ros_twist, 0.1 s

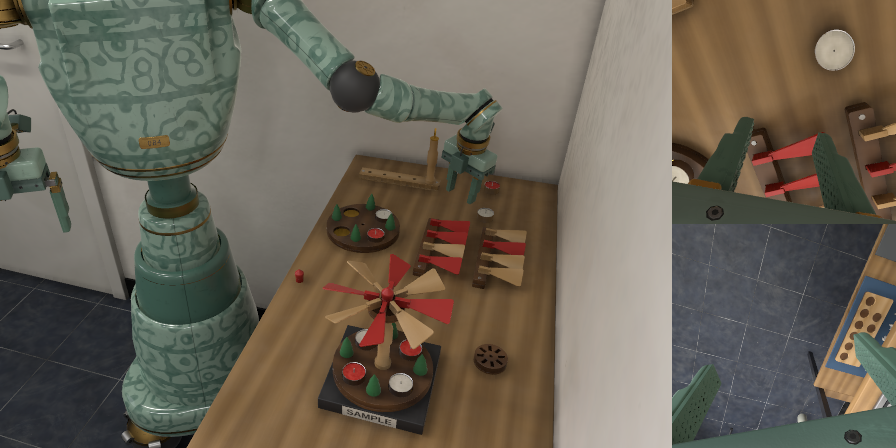R 469 -179 1100, 0 0 -100, 0 100 0, 110. L 231 652 896, -10 -2 -100, 86 49 -9, 50. Base. Camera 1282 119 1631, -79 18 -59, 22 97 0

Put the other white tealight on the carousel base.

right_twist: {linear: {x: 0.000, y: 0.000, z: 0.000}, angular: {x: 0.00, y: 0.00, z: 0.00}}
right_gripper: {position: 0.110}
left_twist: {linear: {x: -0.021, y: 0.181, z: -0.085}, angular: {x: 0.41, y: 0.08, z: 0.44}}
left_gripper: {position: 0.050}
cmd_vel: {linear: {x: 0.000, y: 0.000}, angular: {z: 0.00}}
